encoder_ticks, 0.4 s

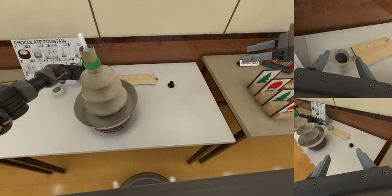R joints 135 87 -111 115 -54 25 -93, 491 -410 390, 55 61 -57, 74 -67 0, 73. L joints 70 30 -84 54 -25 2 -106, 803 239 93, 67 -44 -60, -55 -84 0, 73. Torso joints 671. Base. Camera 125 -7 641, 62 -6 -78, -9 -100 0
3579,3036,790,3353,1428,2337,987,73,2849,2394,1092,2664,1762,2076,842,73,671,0,0,2048

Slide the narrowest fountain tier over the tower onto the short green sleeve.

3579,3036,790,3353,1428,2337,986,73,2832,2346,1084,2580,1787,2103,826,73,671,0,0,2048
